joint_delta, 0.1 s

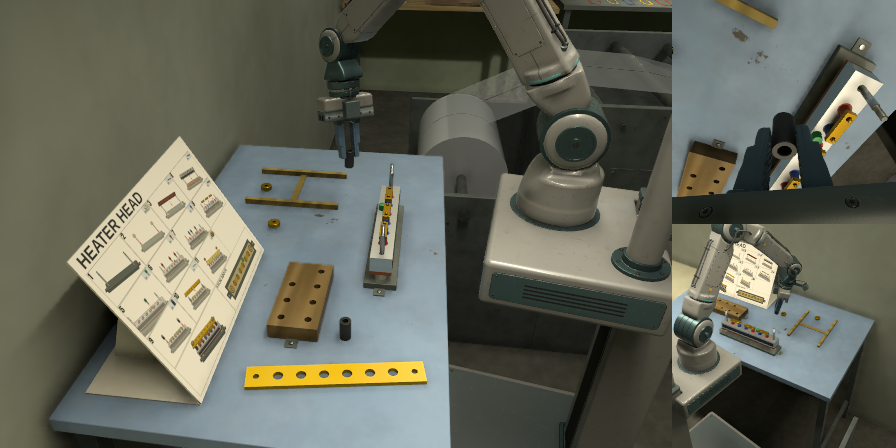R joints -5 28 -20 110 21 57 22, 492 -48 176, -15 19 -97, -76 -64 -1, 20. Torso joints 549. Base. Camera 162 1023 702, 27 -80 -54, -95 -32 -1

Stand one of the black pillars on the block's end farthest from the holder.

R523442480561473502468480
